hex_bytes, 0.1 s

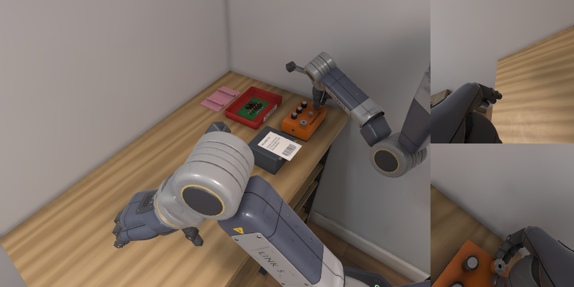R 322 622 785, 1 100 0, 62 0 78, 22, tips 15 29 124, 24 66 125, 6 66 125, -10 43 56, -22 42 51. L -123 420 212, 0 100 0, 96 0 -28, 96, tips 15 12 123, 21 -106 124, 4 -106 125, -13 -107 122, -28 -104 102. Base. Camera 697, -6 71 70, 100 9 0

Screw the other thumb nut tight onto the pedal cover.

7FD8097FA7FA802578C4E8008008008007EE8008008008008008008008008008007FD8067FE800800800000800800800800800800800800800800800800800800800800800800
